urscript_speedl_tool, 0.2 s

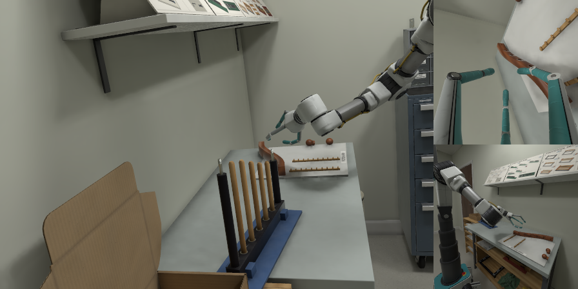R 188 413 1590, -34 48 80, -21 79 -57, 61, tips 0 -37 199, 32 19 199, -32 19 199. Base. Camera 560, -4 25 97, 99 14 0

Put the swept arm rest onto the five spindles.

speedl(in_tool([0.004, -0.058, 0.091, -0.36, 0.46, 0.88]), a=5)
rq_move(165)
set_thumb([0.000, 0.000, 0.000])
set_index([0.000, 0.000, 0.000])
set_middle([0.000, 0.000, 0.000])
set_base([0.000, 0.000, 0.00])
